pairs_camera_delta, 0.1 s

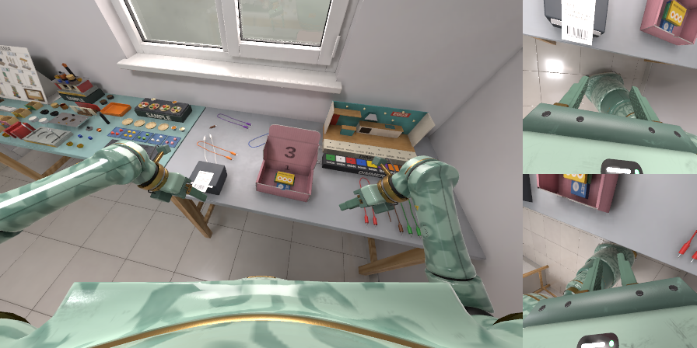R 267 98 538, -41 44 80, 89 -2 46, 28. L -211 67 532, 36 44 82, 91 4 -42, 74. Base. Head 0 54. Camera 653, 0 -58 -81

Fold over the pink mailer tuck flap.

R: position x=-10 y=-9 z=+14 rotation rx=+4.8 ry=-4.5 rz=-6.3 grip=-4 | L: position x=+39 y=-24 z=+9 rotation rx=+4.3 ry=+3.1 rz=+6.9 grip=-5 | base forward=+0 left=+0 turn_left=+0.0 | head pan=+0.1 tilt=+0.0
